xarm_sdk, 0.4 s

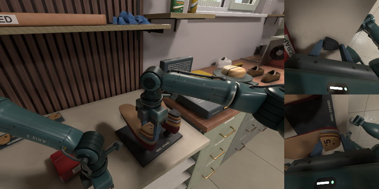R 461 -28 963, -1 1 -100, -78 -62 0, 55. L 332 131 833, 0 0 -100, -79 -61 0, 55. Base. Head 0 30. Camera 120 0 1316, 87 0 -50, 0 -100 0
right.set_servo_cartesian([460.6, -27.6, 962.6, 180.0, 0.6, -51.7])
right.set_gripper_position(424)
left.set_servo_cartesian([331.5, 131.1, 832.8, 179.8, 0.1, -52.1])
left.set_gripper_position(427)
base.move(0.0, 0.0, 0.0)
head.move(0.1, 30.0)

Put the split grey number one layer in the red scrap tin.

right.set_servo_cartesian([468.4, -34.7, 1000.6, 180.0, 0.6, -51.7])
right.set_gripper_position(379)
left.set_servo_cartesian([334.1, 128.1, 849.8, 179.8, 0.2, -52.0])
